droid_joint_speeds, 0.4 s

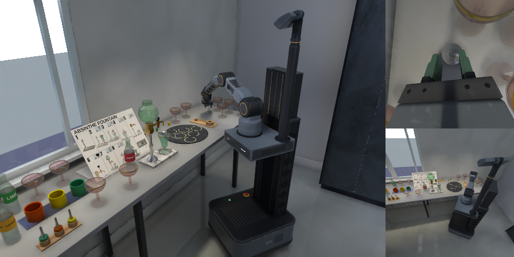R joints 89 63 62 -45 31 -109, 3 -686 76, -35 -50 -79, -82 58 -1, 38. Torso joints 494. Base. Camera 974 1255 811, -36 -84 -40, -92 40 -2

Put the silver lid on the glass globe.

[0.04, 0.25, -0.32, 0.10, 0.03, -0.14, 0.60, 0.000, 0.000, 0.000, 0.000]
